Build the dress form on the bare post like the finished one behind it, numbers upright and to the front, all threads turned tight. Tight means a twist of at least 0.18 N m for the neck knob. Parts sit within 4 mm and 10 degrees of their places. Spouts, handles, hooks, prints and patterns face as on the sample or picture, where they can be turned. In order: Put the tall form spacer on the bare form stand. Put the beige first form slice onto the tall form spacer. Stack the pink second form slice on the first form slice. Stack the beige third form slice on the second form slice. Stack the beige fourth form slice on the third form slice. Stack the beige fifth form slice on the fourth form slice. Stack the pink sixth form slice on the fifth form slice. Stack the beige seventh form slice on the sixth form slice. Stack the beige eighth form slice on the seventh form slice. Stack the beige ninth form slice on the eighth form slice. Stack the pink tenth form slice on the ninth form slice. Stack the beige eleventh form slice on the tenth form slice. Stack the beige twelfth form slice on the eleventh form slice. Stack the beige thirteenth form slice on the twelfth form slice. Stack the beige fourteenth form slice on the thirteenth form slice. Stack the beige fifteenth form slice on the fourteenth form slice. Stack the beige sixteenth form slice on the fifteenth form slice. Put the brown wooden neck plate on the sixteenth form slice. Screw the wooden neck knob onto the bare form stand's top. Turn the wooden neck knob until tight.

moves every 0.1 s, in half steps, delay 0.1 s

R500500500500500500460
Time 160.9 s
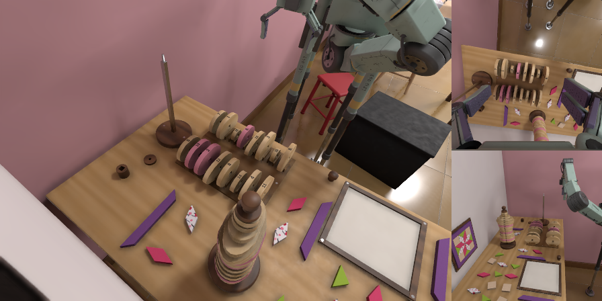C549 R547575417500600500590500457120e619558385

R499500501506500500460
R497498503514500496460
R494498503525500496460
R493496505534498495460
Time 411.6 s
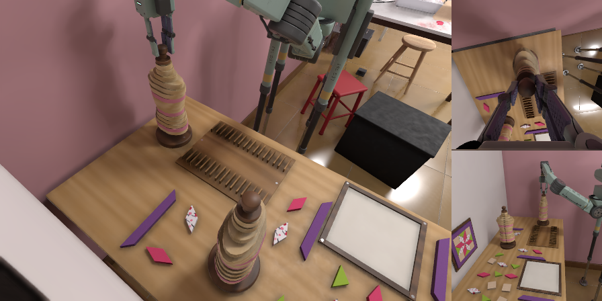C549 R460584419501600500572500569030e543553402

hold
R500500500500508500500
R500500500500546500500
R500502500500590500500
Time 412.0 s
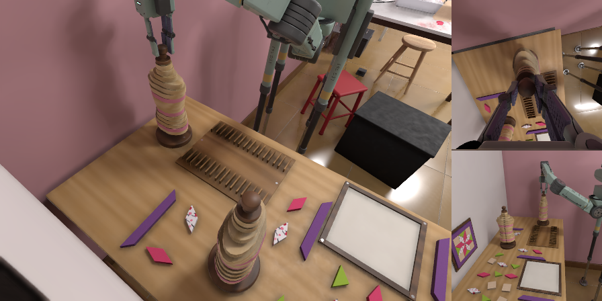C549 R460584419500600500575500566029e543553402

R500502500500614500500
R501502501501620501500e488528489
R501502501501618501500
R501502501500618500500
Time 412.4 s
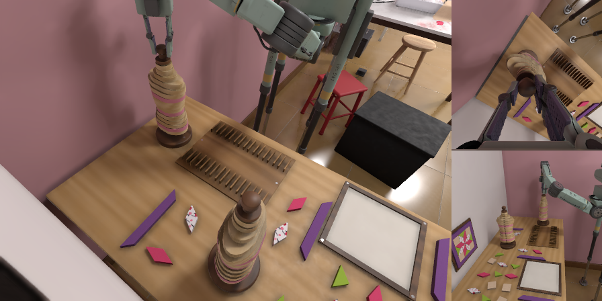C549 R460584419500600500600500493029e541559399

R501502501500616500500e487524493
R501502501500618500500e494514495
R503502500500618500500e497506497
R503502500501620499500e501502499
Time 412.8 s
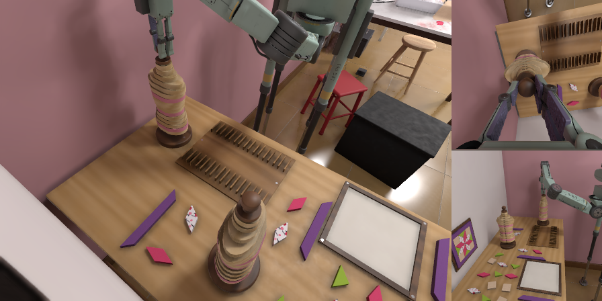C549 R460584419500600500562500422029e538563398

R503502500501618499500e500500500
R503502500500618500500e501500499
R503502500500620500500e501500499
R501502499501620499500e500500500
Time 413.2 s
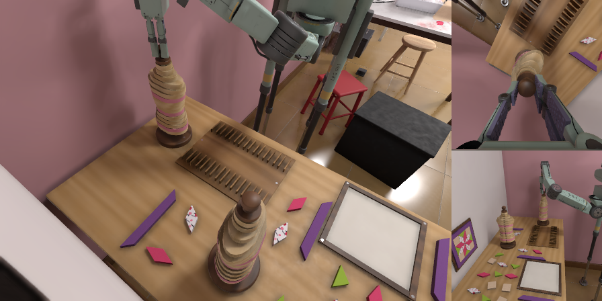C549 R460584419500600500483500401029e538564398

R501502499501616499500e500500500
R501502499500620500500e500500500
R501502499500620500500e500500500
R501502499500618500500e500500500
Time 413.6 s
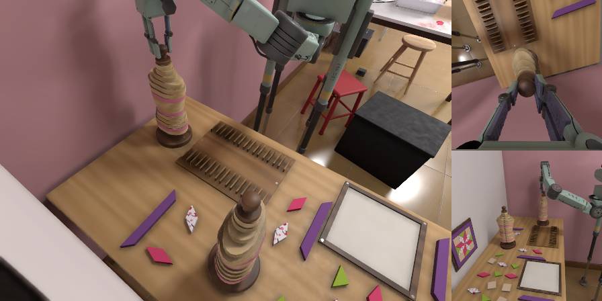C549 R460584419500600500416500446029e538564398

R501502499500618500500e501500499
R501502499500618500500e501500499
R501502499500616500500e501500499
R501502499500620500500e500500500
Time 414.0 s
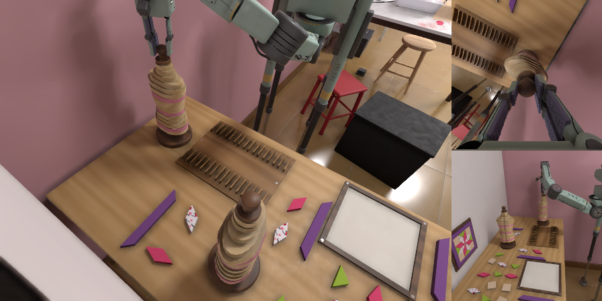C549 R460584419500600500403500526029e538564398

R500502500500618500500e500500500
R500502500500616500500e499502499
R500502500500618500500e499502499
R500502500500612500500e500500500
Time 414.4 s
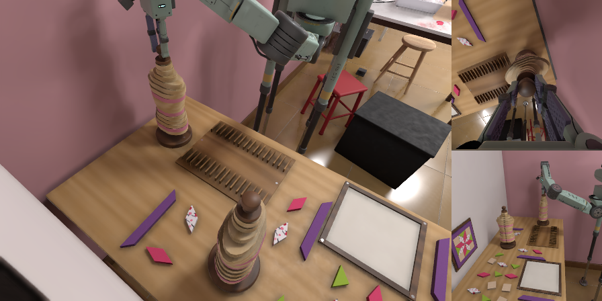C549 R461584419500600500453500589029e538564398

R500502500500574500500
R500502500500530500500
hold
hold
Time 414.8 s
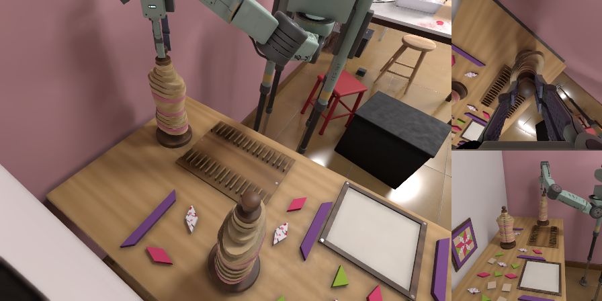C549 R461584419500600500496500600029e538564398

R500502500500498500510
R500502500500498500508
hold
hold
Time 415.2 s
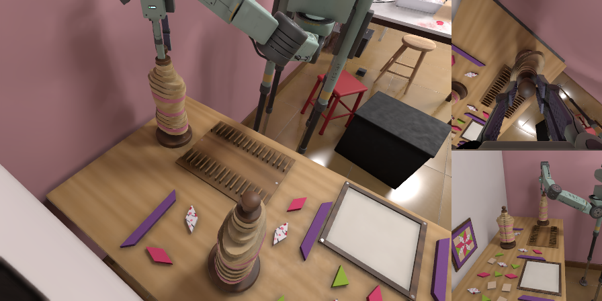C549 R461584419500600500495500600038e538564398

R500498500500492500500
R500498500500454500500e506488503
R500500500500412500500
R500500500500386500500e514474505
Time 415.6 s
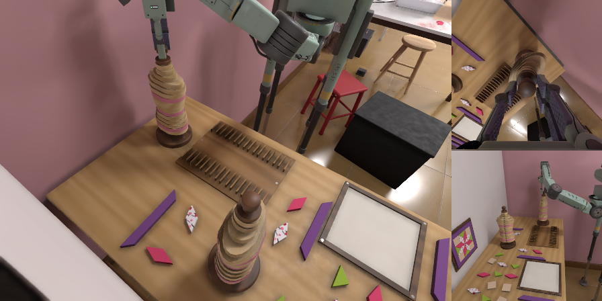C549 R460584419500600500475500597038e539563398

R500500500500382500500
R500500500500380500500e516470509
R500500500500382500500
R500498500500380500500e516468512
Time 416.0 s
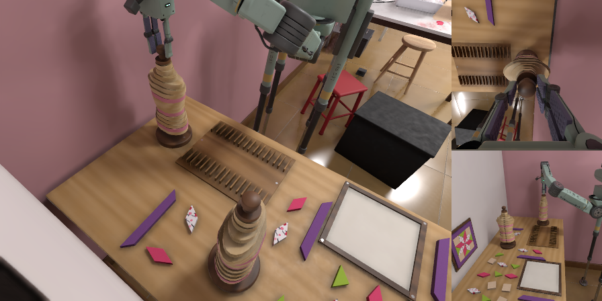C549 R460585419500600500411500546038e541558399

R500498500500384500500
R500500500500384500500e503492503
R500500500500384500500
R500502500500380500500e497504497
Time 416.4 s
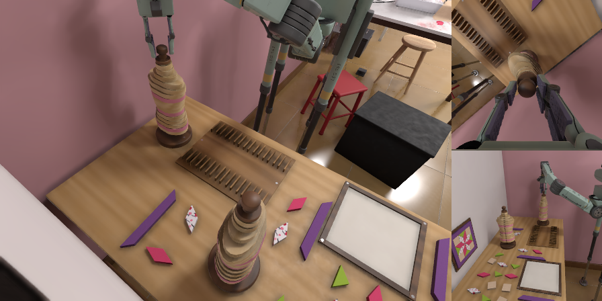C549 R460584419500600500406500466038e544554401

R500500500500382500500
R500500500500384500500e499502499
R500500500500380500500
R500500500500382500500e497504500
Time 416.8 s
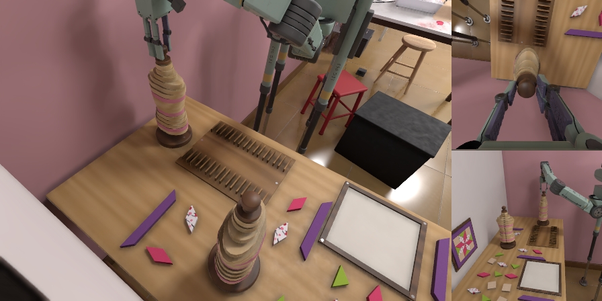C549 R461584419500600500463500407038e544554401

R500500500500384500500
R500500500500384500500e497506497
R500500500500380500500
R500500500500384500500e497506497
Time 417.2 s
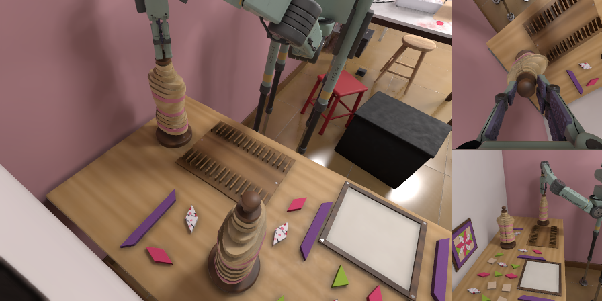C549 R461584419500600500543500410038e544554401

R500500500500382500500
R500500500500382500500e500500500
R500500500500382500500
R500500500500382500500e499504499
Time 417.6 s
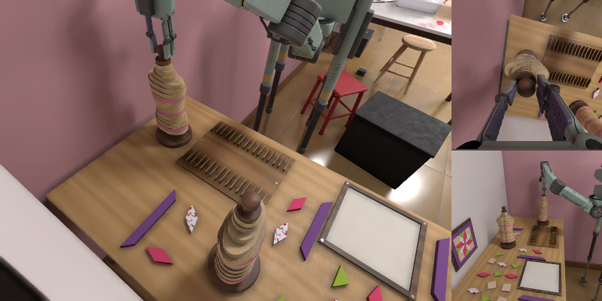C549 R461584419500600500596500471038e544554401

R500500500500382500500
R500500500500382500500
R500498500500390500500
R500500500500426500500
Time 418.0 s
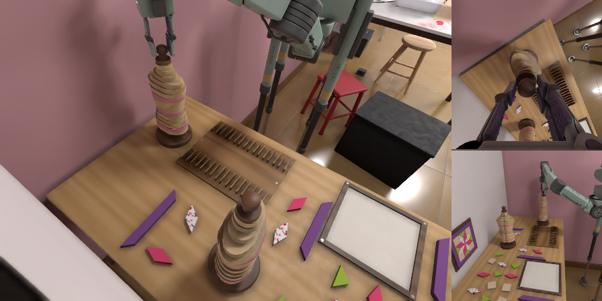C549 R460584419500600500586500551038e544552402

hold
hold
R500500500500500500480
hold
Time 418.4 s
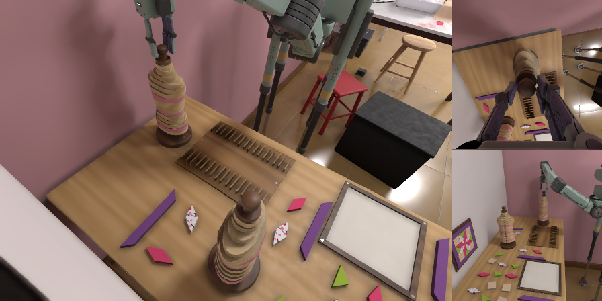C549 R460584419500600500572500569038e545551403

hold
hold
hold
hold
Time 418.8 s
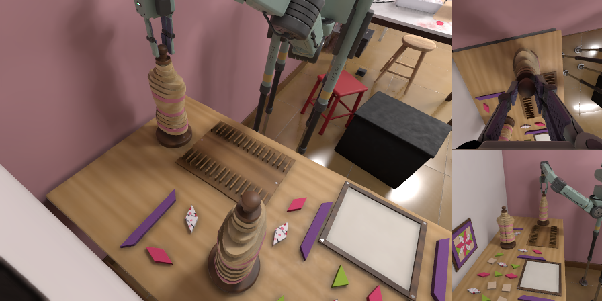C549 R460584419500600500572500569030e545551403

R500500500500508500500
R500500500500546500500
R500500500500590500500
R501500501500614500500e488530486
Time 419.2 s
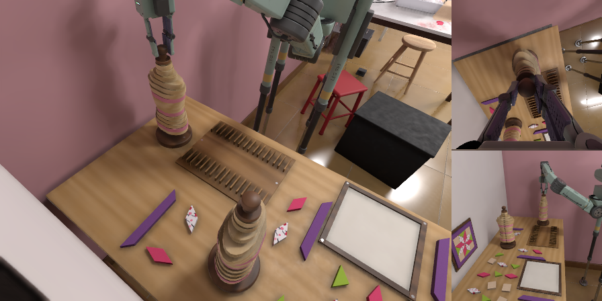C549 R460584419500600500585500553029e544552402

R501500501500618500500
R501500501500620500500e488526489
R501500501500618500500
R501500501500616500500e488526492
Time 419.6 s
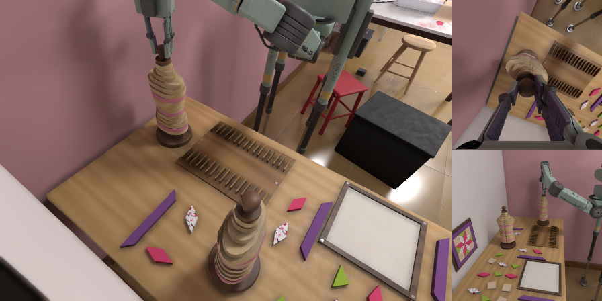C549 R460584419500600500596500473029e541558400

R503500500501618499500
R503500500501618499500e489522495
R503500500501618499500e494514497
R501500499500618500500e499506499
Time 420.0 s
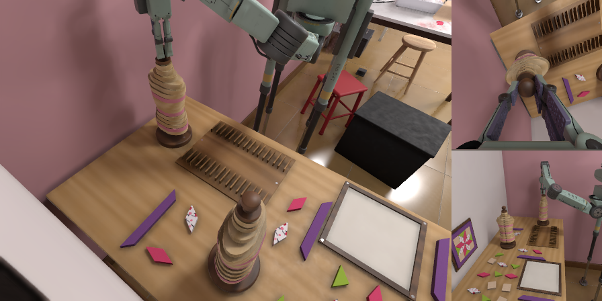C549 R460584419500600500544500410029e539563398

R501500499500618500500e501502499
R501500499501618499500e501500499
R501500499501618499500e500500500
R501500499500616500500e500500500
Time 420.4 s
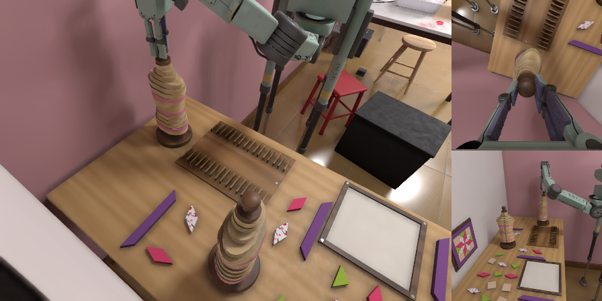C549 R460584419500600500464500407029e538564398

R501500499500620500500e500500500
R501500499501620499500e500500500
R501500499500618500500e500500500
R501500499500618500500e500500500
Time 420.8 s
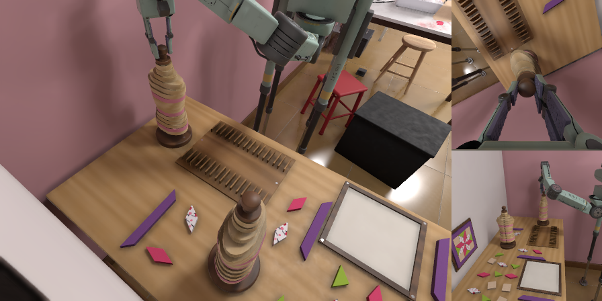C549 R460584419500600500407500464029e538564398

R501500499500620500500e500500500
R501500499500618500500e500498500
R500500500500620500500e500498500
R500500500500618500500e499498501
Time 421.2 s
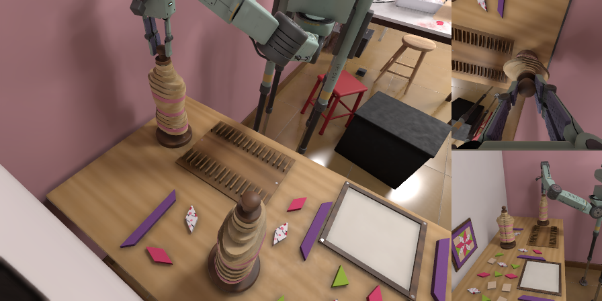C549 R460584419500600500411500546029e538564398

R500500500500618500500e500500500
R500500500500618500500e500500500
R500500500500610500500e500500500
R500500500500570500500
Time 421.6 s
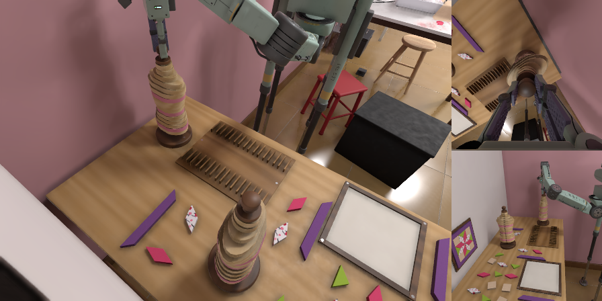C549 R460585419500600500474500596029e538564398

R500500500500530500500
hold
hold
R500500500500500500510
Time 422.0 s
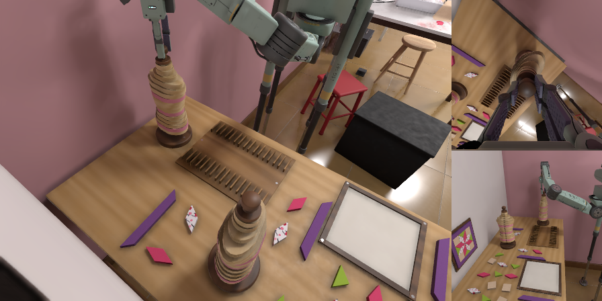C549 R460585419500600500496500600029e538564398

R500500500500500500509
hold
hold
R500500500500492500500
